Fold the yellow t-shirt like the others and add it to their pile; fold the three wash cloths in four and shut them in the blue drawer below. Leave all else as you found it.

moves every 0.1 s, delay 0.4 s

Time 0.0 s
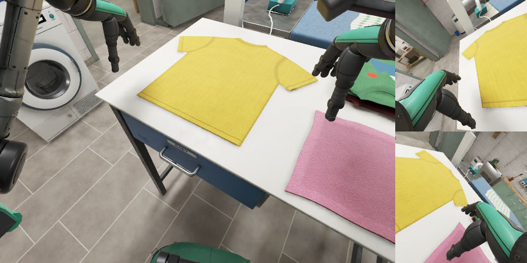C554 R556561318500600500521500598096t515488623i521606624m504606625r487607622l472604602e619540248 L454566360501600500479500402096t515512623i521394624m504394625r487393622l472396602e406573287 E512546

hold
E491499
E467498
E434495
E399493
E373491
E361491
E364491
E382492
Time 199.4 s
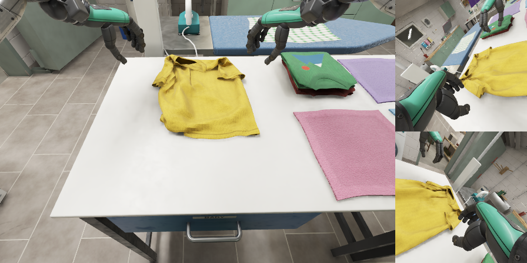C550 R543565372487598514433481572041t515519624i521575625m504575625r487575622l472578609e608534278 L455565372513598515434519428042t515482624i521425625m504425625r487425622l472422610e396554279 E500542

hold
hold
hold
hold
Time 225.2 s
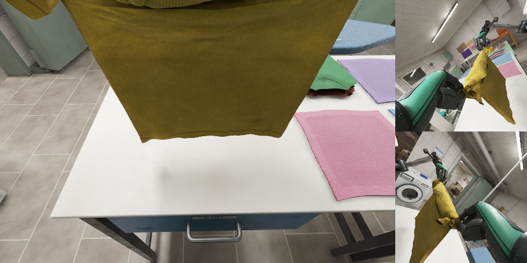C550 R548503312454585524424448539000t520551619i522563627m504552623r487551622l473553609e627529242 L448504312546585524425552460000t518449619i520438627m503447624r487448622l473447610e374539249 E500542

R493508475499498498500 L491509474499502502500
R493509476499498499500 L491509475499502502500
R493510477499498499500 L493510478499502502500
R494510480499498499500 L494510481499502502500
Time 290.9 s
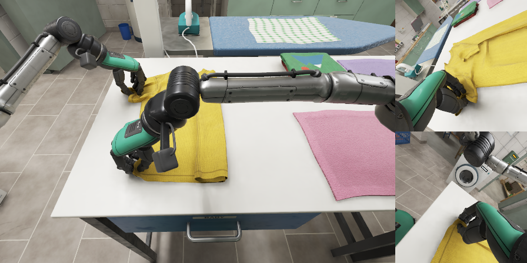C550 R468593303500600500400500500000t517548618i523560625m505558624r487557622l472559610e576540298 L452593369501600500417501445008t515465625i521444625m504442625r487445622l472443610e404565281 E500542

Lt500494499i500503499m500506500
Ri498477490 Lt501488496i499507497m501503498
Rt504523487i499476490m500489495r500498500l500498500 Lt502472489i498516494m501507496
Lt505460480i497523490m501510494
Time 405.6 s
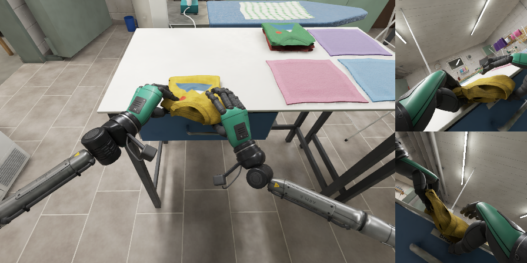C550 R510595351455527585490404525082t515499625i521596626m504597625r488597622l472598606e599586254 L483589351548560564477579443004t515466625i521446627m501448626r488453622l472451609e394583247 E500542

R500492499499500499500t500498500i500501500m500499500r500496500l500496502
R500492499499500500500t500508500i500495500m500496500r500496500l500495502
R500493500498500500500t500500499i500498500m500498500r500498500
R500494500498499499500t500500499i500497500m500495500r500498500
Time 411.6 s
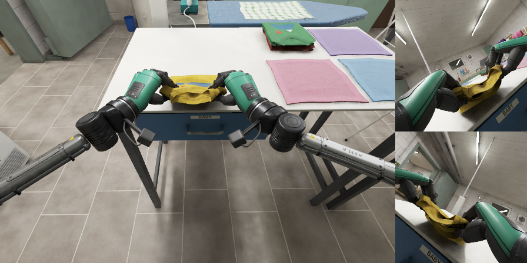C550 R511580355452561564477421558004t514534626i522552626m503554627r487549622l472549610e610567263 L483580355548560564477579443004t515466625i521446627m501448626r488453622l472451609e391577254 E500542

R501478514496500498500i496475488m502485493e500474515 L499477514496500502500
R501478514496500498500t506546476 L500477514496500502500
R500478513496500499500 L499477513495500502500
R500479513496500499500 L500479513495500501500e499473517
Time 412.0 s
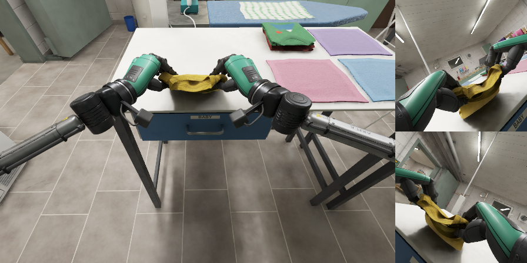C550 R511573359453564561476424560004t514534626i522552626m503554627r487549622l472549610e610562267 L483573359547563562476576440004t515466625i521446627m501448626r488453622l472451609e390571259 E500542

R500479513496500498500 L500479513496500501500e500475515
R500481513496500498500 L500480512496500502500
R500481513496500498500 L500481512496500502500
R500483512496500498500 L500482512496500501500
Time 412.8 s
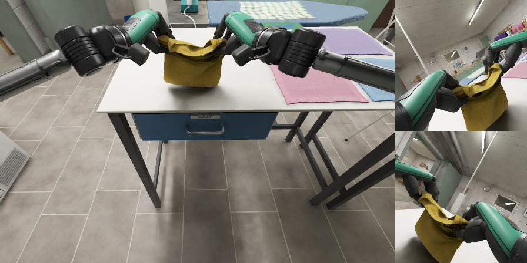C550 R511557370457573553472433569004t515533626i522551626m507553627r487548622l472549610e608543277 L483557370544572553472567432004t515466625i521446627m501449626r488453622l472451609e389551273 E500542

R501483510496500498500 L500483510497500501500
R500484508496500498500 L500484509497500501500
R500483508497500499500 L499484508497500501500
R500483507497500499500 L500482506497500501500
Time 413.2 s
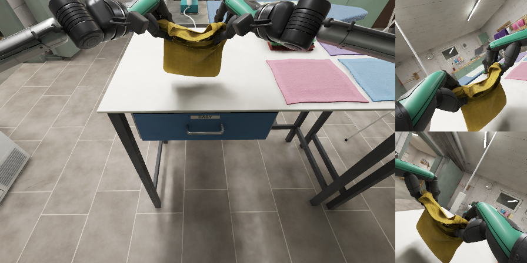C550 R511551375458576550471437572004t515533626i522551626m507553627r487548622l472549610e606536281 L483551375542576549471563428004t515466625i521446627m501449626r488453622l472451609e392544277 E500542

R500482506497500499500 L500481505497500502500
R500481505497500498500 L500480505497500502500
R500480504497500498500 L500480504497500501500
R500481504 L500481504497500501500
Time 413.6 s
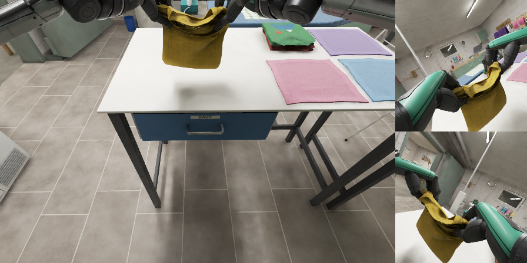C550 R511544379459579546470441575004t515533626i522551626m507553627r487548622l472549610e603528283 L483544379541579546470559425004t515466625i521446627m501449626r488453622l472451609e394539281 E500542

R500483503498500499500 L500483504
R500487502498500499500 L500487503
R500491501 L500491501499500500500e502492501
R500495501 L500496500
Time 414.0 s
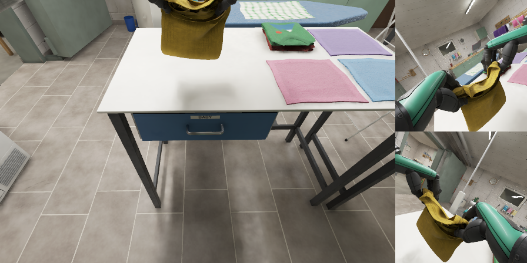C550 R511537381461582542469445578004t515533626i522551626m507553627r487548622l472549610e600522284 L483537381540582542469555423004t515466625i521446627m501449626r488453622l472451609e397534283 E500542

hold
hold
L500499500
hold
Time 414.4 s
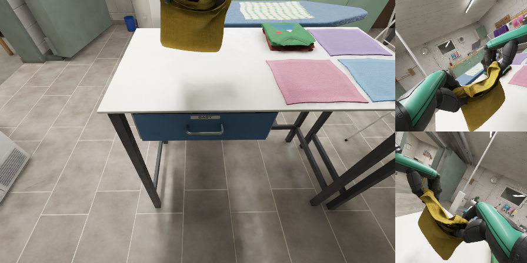C550 R511532382461583540468447579004t515533626i522551626m507553627r487548622l472549610e598519285 L483532382539583540468553422004t515466625i521446627m501449626r488453622l472451609e399532285 E500542

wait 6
B502497500
B506493500
L501500500 B510487500
B514482500
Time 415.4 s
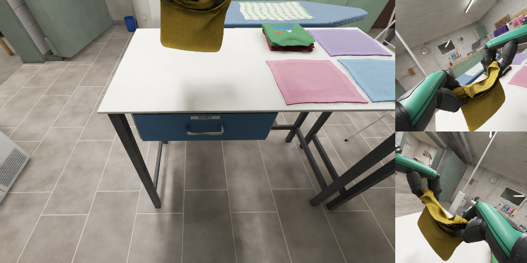C550 R511532382461583540468447579004t515533626i522551626m507553627r487548622l472549610e598519285 L483532382539583540468553422004t515466625i521446627m501449626r488453622l472451609e399531285 E500542

B518476500
B523472500
B526468500
B529464500
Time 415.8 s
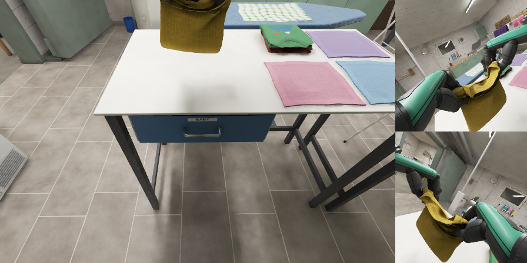C550 R511532382462583541468447578004t515533626i522551626m507553627r487548622l472549610e599519285 L483532382539583541468554422004t515466625i521446627m501449626r488453622l472451609e400531285 E500542

B531460500
B534456500
B536454500
B538452500
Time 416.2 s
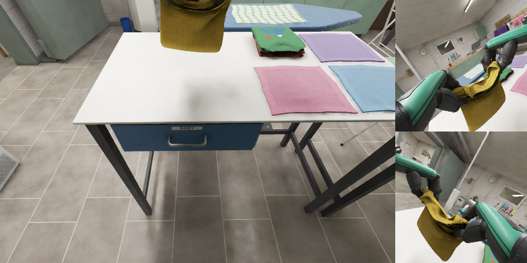C550 R511532382462583541468447578004t515533626i522551626m507553627r487548622l472549610e597519284 L483532382539583540468553422004t515466625i521446627m501449626r488453622l472451609e397531284 E500542

B540450500
R500500500 B541449500
B540449500
B540449500
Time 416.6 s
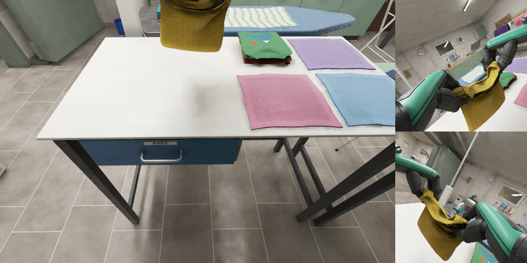C550 R511532382461583541468447578004t515533626i522551626m507553627r487548622l472549610e596519283 L483532382539583540468553422004t515466625i521446627m501449626r488453622l472451609e397531283 E500542

B539450500
B539451500
B537453500
B535456500
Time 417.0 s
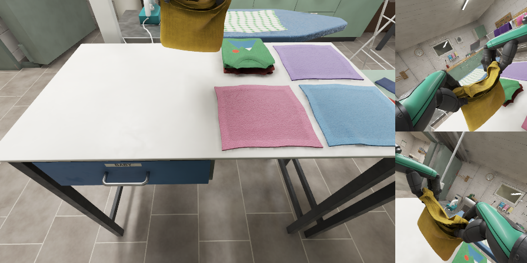C550 R511532382461583540468447579004t515533626i522551626m507553627r487548622l472549610e595519283 L483532382539583540468553422004t515466625i521446627m501449626r488453622l472451609e396531283 E500542

B532459500
B530462500
B527466500
B523471500
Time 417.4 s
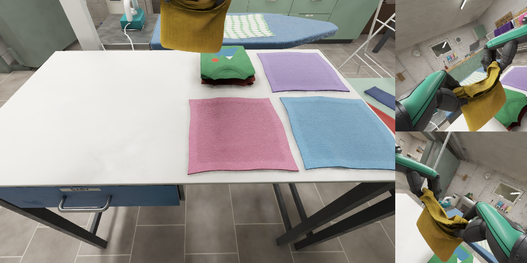C550 R511532382461583540468447579004t515533626i522551626m507553627r487548622l472549610e596519283 L483532382539583540468553422004t515466625i521446627m501449626r488453622l472451609e397531283 E500542

B519476500
B516480500
B512485500
B507491500
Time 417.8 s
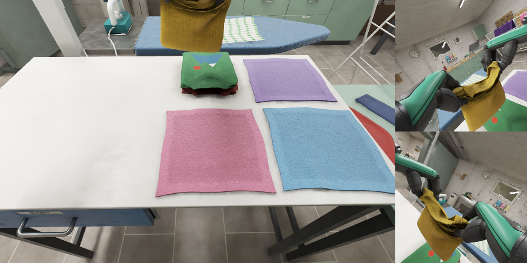C550 R511532382461583540468447579004t515533626i522551626m507553627r487548622l472549610e596519284 L483532382539583540468553422004t515466625i521446627m501449626r488453622l472451609e397531284 E500542

hold
hold
hold
hold
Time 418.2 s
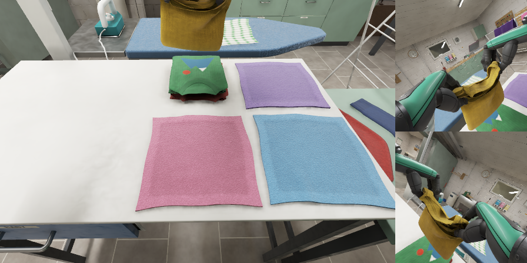C550 R511532382461583540468447579004t515533626i522551626m507553627r487548622l472549610e597519284 L483532382539583540468553422004t515466625i521446627m501449626r488453622l472451609e398531284 E500542

hold
hold
hold
hold
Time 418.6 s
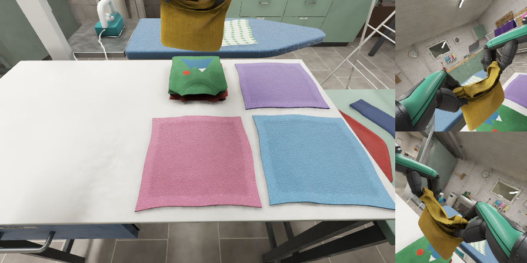C550 R511532382462583541468447578004t515533626i522551626m507553627r487548622l472549610e599519285 L483532382539583541468553422004t515466625i521446627m501449626r488453622l472451609e400531285 E500542

hold
hold
hold
hold
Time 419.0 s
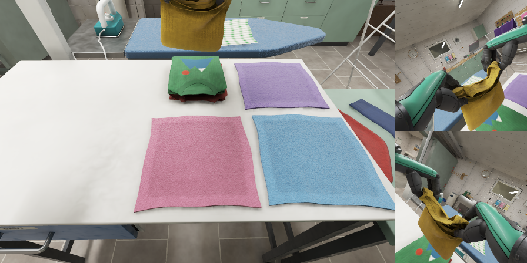C550 R511532382461583540468447579004t515533626i522551626m507553627r487548622l472549610e598519285 L483532382539583540468553422004t515466625i521446627m501449626r488453622l472451609e399531285 E500542

hold
hold
hold
hold
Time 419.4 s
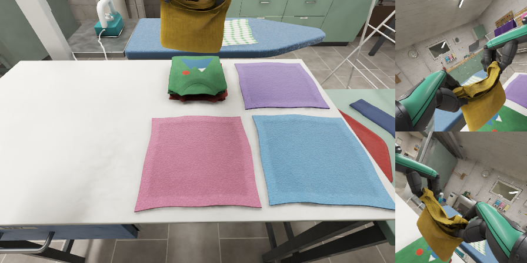C550 R511532382461583540468447579004t515533626i522551626m507553627r487548622l472549610e598519285 L483532382539583540468553422004t515466625i521446627m501449626r488453622l472451609e399531285 E500542

hold
hold
hold
hold
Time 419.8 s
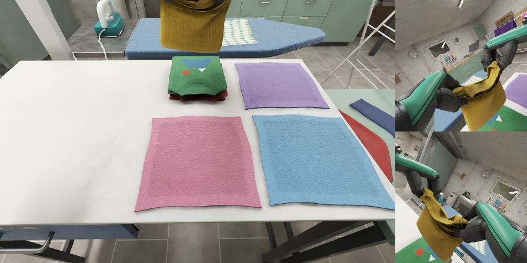C550 R511532382461583540468447579004t515533626i522551626m507553627r487548622l472549610e598519285 L483532382539583540468553422004t515466625i521446627m501449626r488453622l472451609e399531285 E500542

hold
hold
hold
hold
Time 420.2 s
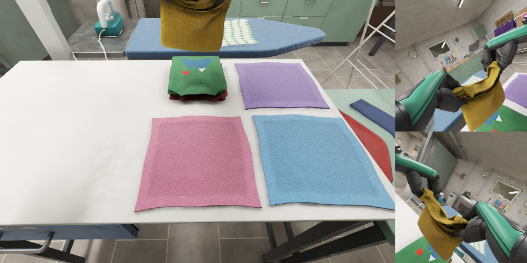C550 R511532382461583540468447579004t515533626i522551626m507553627r487548622l472549610e598519285 L483532382539583540468553422004t515466625i521446627m501449626r488453622l472451609e399531285 E500542

hold
R501500504 L501500504
R501501509 L501501509
R502503516 L502503516
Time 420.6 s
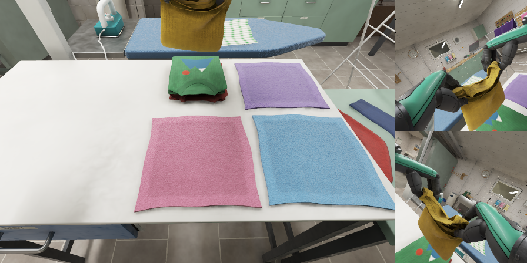C550 R511532382461583540468447579004t515533626i522551626m507553627r487548622l472549610e598519285 L483532382539583540468553422004t515466625i521446627m501449626r488453622l472451609e399531285 E500542

R503504522 L503504522
R505506526 L504505527
R505506528 L504506529
R505506528 L504507529
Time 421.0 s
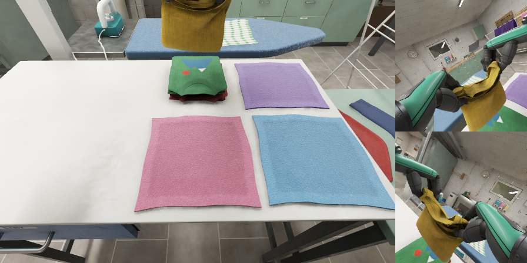C550 R512532385461583541468447578004t515533626i522551626m507553627r487548622l472549610e597519286 L483533384539583540468553422004t515466625i521446627m501449626r488453622l472451609e400531286 E500542

R504507527 L504507527
R503508522 L502508522
R503508516 L502508516
R502509510 L501509510
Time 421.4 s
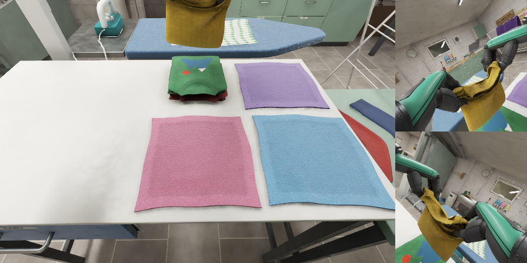C550 R513535395461583540468447579004t515533626i522551626m507553627r487548622l472549610e592521290 L485535396539583540468553422004t515466625i521446627m501449626r488453622l472451609e408532291 E500542

R501509506e495502503 L500510506
R501512505 L500512504
R501513504 L500514504
R500516503501500500500 L500515504e501504500
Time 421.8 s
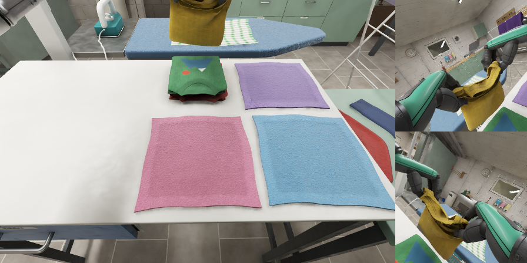C550 R515539404461583540468447579004t515533626i522551626m507553627r487548622l472549610e585525294 L486538404539583540468553422004t515466625i521446627m501449626r488453622l472451609e417533295 E500542

R500515502 L500515503e500504499
R500515501 L500514501501500500500e498505499
R500513500501500500500 L500513500
R500512498501500501500 L499512498502500499500
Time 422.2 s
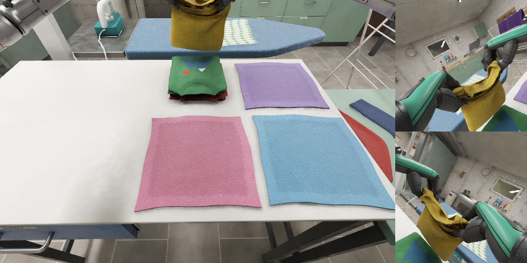C550 R515545406461583541468446578004t515533626i522551626m507553627r487548622l472549610e583528295 L486545406539583540468553422004t515466625i521446627m501449626r488453622l472451609e419535296 E500542

R500509495502500501500 L499510495
R501509491502500501500 L500509491502500499500
R501509487503500501500 L500508487503500499500
R500509485504500501500 L499508485504500499500
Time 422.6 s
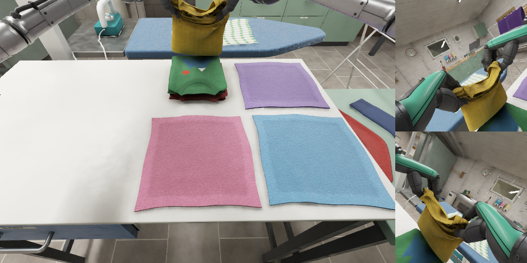C550 R515550407461582542468445578004t515533626i522551626m507553627r487548622l472549610e583530295 L486550407539582541468554422004t515466625i521446627m501449626r488453622l472451609e418537296 E500542

R499509483504500502500 L499508484504500498500
R499509483504500502500 L499509483504500498500
R500509483504500502500 L499509483504500498500
R500510484504500501500 L500510484504500499500
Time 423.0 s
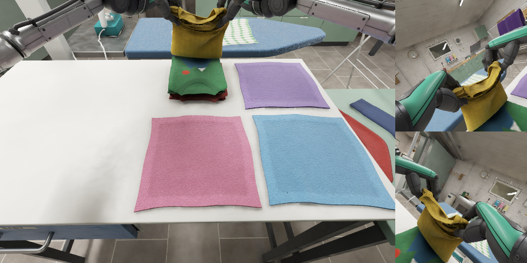C550 R515554403460580545470442576004t515533626i522551626m507553627r487548622l472549610e588531293 L486554403541580545469558425004t515466625i521446627m501449626r488453622l472451609e414540294 E500542

R499511485504500501500 L500512485503500499500
R499512485504500501500 L499513485503500498500
R500513484504500502500 L499513485504500498500
R499513484504499502500 L499513484504500498500
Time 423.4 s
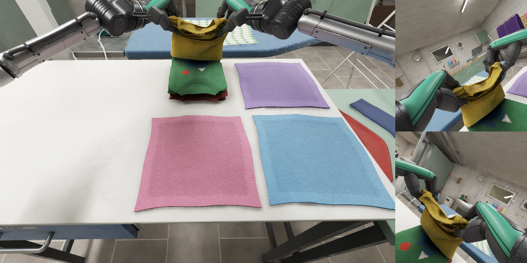C550 R515558396458575550471436572004t515533626i522551626m507553627r487548622l472549610e596540289 L486558396543575550471564429004t515466625i521446627m501449626r488453622l472451609e406547288 E500542

R499513485504499502500 L499513485504500499500
R500513486504500502500 L499513486504500499500
R500513486503500501500 L499513487504500499500
R500513487503500501500 L499514487503500498500
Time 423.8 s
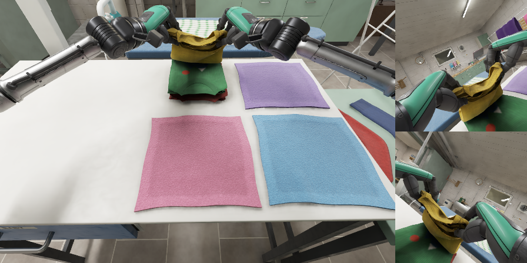C550 R515563390456572554473432568004t515533626i522551626m507553627r487548622l472549610e598548285 L486562391544572554473568432004t515466625i521446627m501449626r488453622l472451609e403554285 E500542

R499513488503500501500 L499513488503500498500
R499514488503500501500 L499514488503500499500
R499513489503500501500m498485492 L500514489503500499500
R499514489503500502500 L500514489503500499500
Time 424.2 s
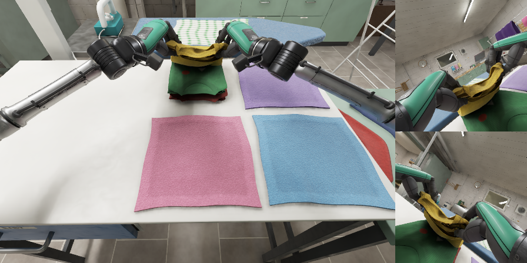C550 R514568385455568557474428565004t515533626i522551626m507553627r487548622l472549610e600558280 L486568385546568558474572436004t515466625i521446627m501449626r488453622l472451609e401563279 E500542

R499513489503500502500 L500513489503500499500
R499511490503500501500 L499512491
R499509492i496475488 L499510492502500499500
R500507495501500500500 L500507494
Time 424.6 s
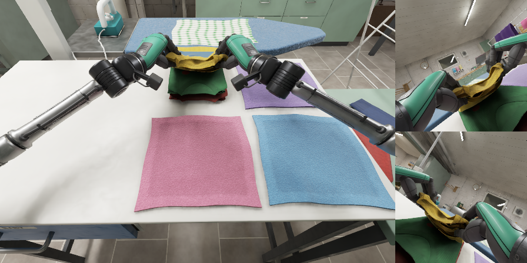C550 R514573380454565560475425562004t515533626i522551626m504553627r487548622l472549610e600567275 L485574380547565560475575439004t515466625i521446627m501449626r488453622l472451609e401571274 E500542

R500505497501499501500 L500504496
R500502498t506547476 L500502499
R500501499500500500500 L500501499
hold
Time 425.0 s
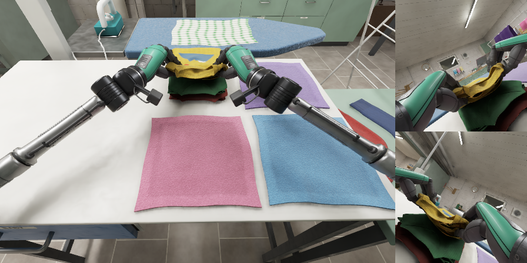C550 R514578377453563562476423559004t514533626i522551626m503553627r487548622l472549610e599574270 L485578377548562562476577441004t515466625i521446627m501449626r488453622l472451609e402577269 E500542

hold
hold
hold
hold
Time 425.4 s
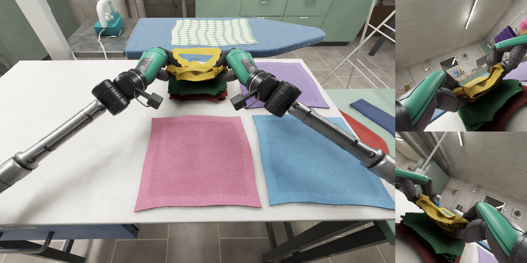C550 R514579376453562563477422559004t514533626i522551626m503553627r487548622l472549610e599576269 L485579376548562562476578441004t515466625i521446627m501449626r488453622l472451609e402579267 E500542

hold
Rt506544478i497478489m502486492r501500500l500501500 Lt505460481i498525489m504512494r500499500l500499500
R499499500t503531488i498486494m502491495r501501500l500503500 L500499501t503472490i499516494m503507496r500496500l500497500
R499499501t501509497i499502499m502502498r500508500l500506500 Lt501493497i500500498m501495498r499486501l500490500
R499499502499500500500t501507498i499500499m503499498r500504499 L501499502499500500500t499495499i500500499m500498498r500493500l500493500
R499499502t500502498i498507499m501503498r500509499l500509500 L502499502t499501499i499495498m501494499r500492499l500492500
R500499502498500499500t501504498i499501498m501501498r500504500l500505500 L501498502499500501500t500498499i499499498m501498499r500499499l500497500
R500499501t501498498i499506497m501507498r500508500l501507500 L501499501499500501500t500503498i499494497m500493498r500494500l500493500
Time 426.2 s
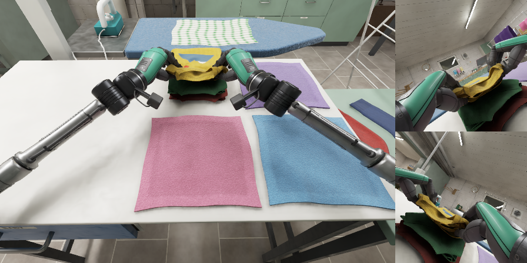C550 R514579376453562563476422559004t514534626i522553626m501553627r488549622l472550609e599576269 L485579376548562562476577441004t516466626i521446627m504448627r488452622l472450609e402578268 E500542

R500498500499500499500t500493499i499509498m501510499r500509500l500507500 L500498500498500501500t500507499i500492498m500490499r500492500l500492500
R500500499498500499500t500492499i499510499m501510500r500507500l500507500 Lt500508499i500492499m500492500l500493500
R501499498t500494500i500505501m500504501r500504500l500506500 L499499497498500501500t500505500i500497501m500497501l500496500
R501500495498500499500t500501501i501505502m499502501r500499500l500502500e506492500 L499500494t500498500i500495501m500499500r500499500l500499500
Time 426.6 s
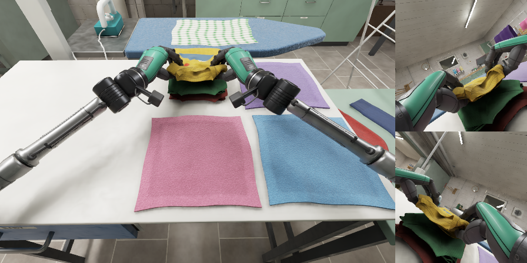C550 R513579377453563562476424560008t515535625i521559626m504558625r487558621l472559609e599574271 L486579377547563562476577440011t515466625i521440625m504441625r488442621l472441609e402577269 E500542

R501500491498500499500t501510499i501499501m499498500r500499500 L498499492498500501500t501488499i500501501m500501500r500501500
R502499490498500499500t502521495i500492499m500495499l500499500 L497500490498500501500t500499501i500500501r500499500l500499500
R503501489497500499500t500497500i500496500m500498500r500502500l500501500 L497500489498501501500i500503501m500502501r500499500
R503500487t500501500i500498500m500499500r500498500l500498500 L497500488497500501500t500499500i500501500m500501500r500502500l500502500
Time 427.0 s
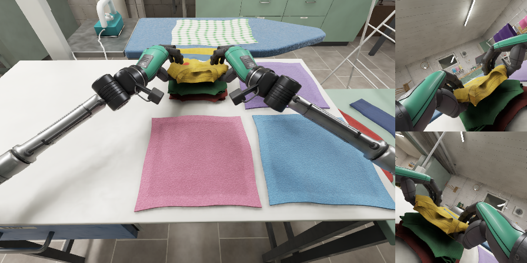C550 R513578377454565560475425561026t515527623i520569624m505568625r487566621l472567610e600572271 L485579377547565560475575438027t515473624i521432624m504432625r487434621l472432609e401576269 E500542

R504499487498500499500t500503500i500498500m500499500r500497500l500497500 L497500487497500501500t501491498i500503499m500501500
R504500487497500499500t500504499r500498500l500498500 L496500486497500501500t501493498r500502500
R504500487497500499500t499495501i501500500m500501500r500502500l500502500 L496500487t500502500i500501500r500499500l500499500
R504500487497500499500t499489502i500502501r500504500l500504500 L496500488498500501500t499509501r500497500l500497500
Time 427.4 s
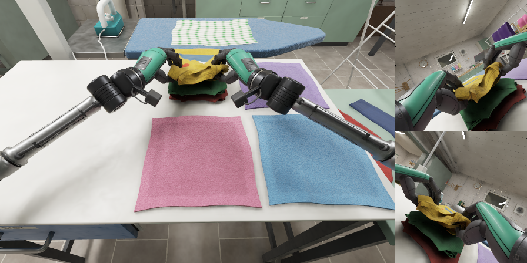C550 R514579373455568558474428564011t516539622i521565625m504565625r487565621l472567610e603570270 L484579373546567558474573436023t515470624i521432626m504433625r487433621l472432609e398574268 E500542

R504500488t499489502i500503501m500502501 L497500488497500501500t499509501i500499500m500499500r500497500
R504499489498500499500i500502500r500502500 L497499489i500499500e490491496
R504499489498500499500t500497500m500501500 L497499489498500501500e491491495
R504499489498500499500 L496498489498501501500e492493495
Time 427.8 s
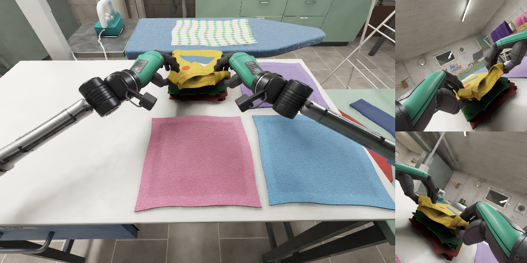C550 R516579368456570556473430566013t516537623i521564625m504565625r487564621l472566610e607568268 L483579368545570556473570434015t516464623i521434625m504434625r487436621l472434609e395573265 E500542

R503499489498500499500m500501500r500501500l500501500 L496499489498501501500t500501500i500499500r500499500l500499500e493494494
R503499491497500499500 L496499491497500501500
R504496494497500499500t500499500i500502500m500502500r500502500l500502500 L497497494497500501500t500502500i500498500m500498500r500498500l500498500
R503495496495499498500m500501500 L497494497496500502500
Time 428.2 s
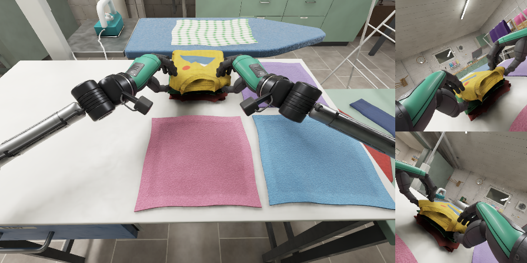C550 R518579363457572554473433569025t515527625i521567625m504567625r487567621l472569610e610566265 L481579363544572554473568432025t515473624i521433625m504433625r487433621l472431609e391570263 E500542

R503490498493500497500t500498500i500502500m500502500r500502500l501502500 L497490498494500503500t500502500m500498500r500498500l500498500
R503484500491500496500 L497484499491499504500i500499500
R502480500490500495500t500497500i500502500m500502500r500502500l500502500 L498480500489499505500t501502500i500498500m500498500r500498500l501498500
R502479500490500495500t500498500r500501500 L499478500489500505500r500499500
